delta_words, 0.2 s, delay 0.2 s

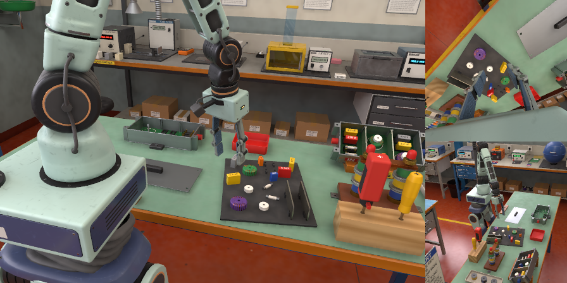R 57 403 739, 12 98 16, -78 -1 62, 60. Base. Camera 555, 1 45 89, 100 -3 0

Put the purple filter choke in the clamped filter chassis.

R right 20 down 50 near 47 cw 1 tipright 1 B500500500
